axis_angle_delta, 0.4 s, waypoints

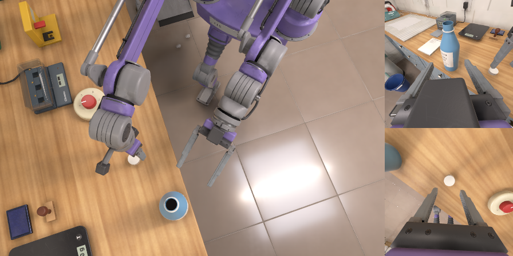R 629 -75 977, 0 0 -100, -10 -99 0, 57. L 613 113 1040, 89 -8 -45, -9 -100 0, 80. Camera 713 160 1851, -24 -13 -96, -45 90 -1

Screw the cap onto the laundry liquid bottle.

right position: 0.4 0.1 -1.1; rotation: -0.13 -0.63 0.76 0.2
left position: 0.8 -0.1 -0.3; rotation: 0.05 -0.96 -0.26 1.6
